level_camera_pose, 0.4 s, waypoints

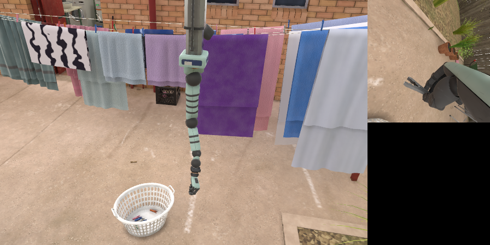R 69 1615 1588, -53 84 -12, 53 21 -82, 2, tips 15 38 123, 21 55 124, 5 55 124, -12 43 56, -28 41 50. Base. Camera 2068, 0 52 85, 100 -1 0
R517904647447584488553521418002t500500500i500500500m500500500r500500500l500500500 B500500500

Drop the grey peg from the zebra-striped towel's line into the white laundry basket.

R517904647447584488553521418000t504521491i499485493m500494497 B474613500
